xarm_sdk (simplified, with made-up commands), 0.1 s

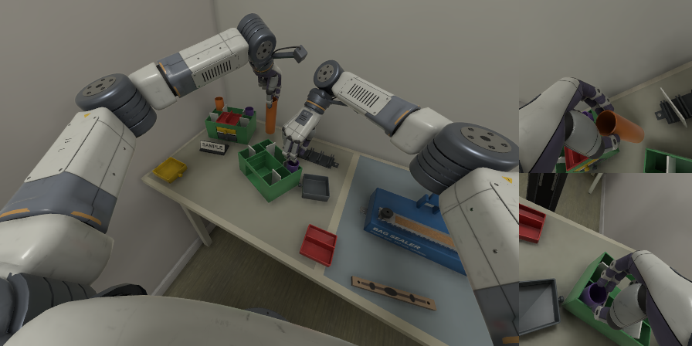R 567 4 137, 0 0 -100, -81 58 0, 26, tips 15 26 124, 24 67 125, 6 68 125, -10 40 66, -22 39 60. L 716 119 226, 1 -1 -100, -100 8 -1, 31, tips 15 -22 124, 24 -68 125, 7 -69 125, -10 -41 57, -22 -41 52. Base. Head 14 49. Camera 126 18 536, 64 16 -75, 24 -97 0
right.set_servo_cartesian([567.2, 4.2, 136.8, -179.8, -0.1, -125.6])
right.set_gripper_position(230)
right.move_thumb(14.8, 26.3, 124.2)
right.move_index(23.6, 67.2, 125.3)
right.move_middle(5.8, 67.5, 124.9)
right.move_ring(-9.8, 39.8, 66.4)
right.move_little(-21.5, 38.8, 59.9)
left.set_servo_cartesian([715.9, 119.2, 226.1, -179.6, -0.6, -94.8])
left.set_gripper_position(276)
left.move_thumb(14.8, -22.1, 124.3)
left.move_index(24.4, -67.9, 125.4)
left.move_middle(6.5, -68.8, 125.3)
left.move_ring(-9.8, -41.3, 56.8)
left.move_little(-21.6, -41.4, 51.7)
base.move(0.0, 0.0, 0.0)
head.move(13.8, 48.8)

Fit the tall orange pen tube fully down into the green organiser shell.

right.set_servo_cartesian([567.1, 4.5, 136.9, -179.8, -0.1, -125.6])
right.move_thumb(14.7, 25.5, 124.3)
right.move_index(23.6, 67.1, 125.3)
right.move_middle(5.8, 67.3, 124.8)
right.move_ring(-9.8, 39.9, 66.6)
right.move_little(-21.3, 38.8, 60.1)
left.set_servo_cartesian([671.1, 119.0, 242.3, -179.9, -1.2, -99.1])
left.set_gripper_position(143)
left.move_thumb(16.8, -44.8, 118.2)
left.move_index(22.6, -56.1, 122.3)
left.move_middle(6.0, -57.2, 121.4)
left.move_ring(-10.2, -42.6, 55.7)
left.move_little(-21.3, -41.3, 51.6)
base.move(0.0, 0.1, 0.0)
head.move(13.7, 48.8)
